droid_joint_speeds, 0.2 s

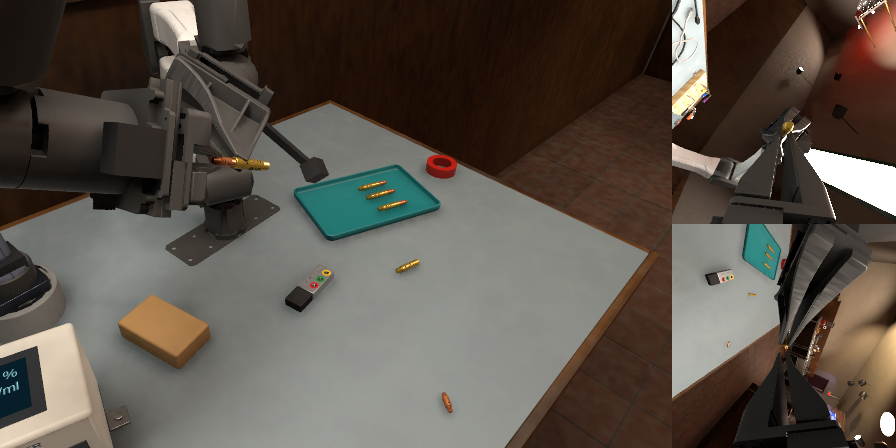R joints 47 4 85 30 63 55, 290 107 310, 21 88 -43, -27 47 84, 6. L joints 24 -64 154 -10 62 -54, 288 145 294, 60 -78 15, 33 42 85, 9. Camera 584 -111 527, -46 64 -62, 79 62 5

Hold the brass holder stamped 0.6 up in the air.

[-0.05, 0.00, 0.03, 0.28, 0.06, 1.92, 0.98, 0.00, 0.00, 0.00, -0.01, 0.00, -0.01, 0.94]
